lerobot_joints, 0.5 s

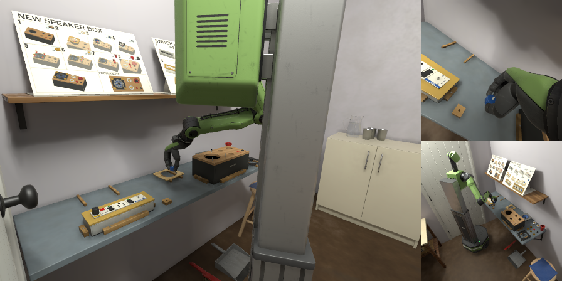R joints -37 43 125 -61 66, 302 -348 913, 1 1 -100, 86 -51 0, 16, tips 15 31 123, 24 61 125, 6 62 125, -10 43 56. Torso joints 850. Base. Camera -45 489 1271, 20 -95 -25, -98 -22 3
{"j1.pos": -36.9, "j2.pos": 43.1, "j3.pos": 124.9, "j4.pos": -61.4, "j5.pos": 65.7, "grip.pos": 17, "thumb_x.pos": 14.8, "thumb_y.pos": 30.7, "thumb_z.pos": 123.4, "index_x.pos": 24.0, "index_y.pos": 61.1, "index_z.pos": 124.8, "middle_x.pos": 5.6, "middle_y.pos": 62.4, "middle_z.pos": 124.7, "ring_x.pos": -10.0, "ring_y.pos": 42.8, "ring_z.pos": 55.6, "t1.pos": 850.1, "forward.pos": 0.0, "left.pos": 0.0, "turn_left.pos": 0.0}

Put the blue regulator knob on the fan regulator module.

{"j1.pos": -36.6, "j2.pos": 42.7, "j3.pos": 125.0, "j4.pos": -61.7, "j5.pos": 65.2, "grip.pos": 1, "thumb_x.pos": 17.8, "thumb_y.pos": 55.5, "thumb_z.pos": 113.5, "index_x.pos": 21.2, "index_y.pos": 47.8, "index_z.pos": 120.0, "middle_x.pos": 6.0, "middle_y.pos": 49.0, "middle_z.pos": 118.9, "ring_x.pos": -10.0, "ring_y.pos": 42.8, "ring_z.pos": 55.5, "t1.pos": 850.1, "forward.pos": 0.0, "left.pos": 0.0, "turn_left.pos": 13.2}
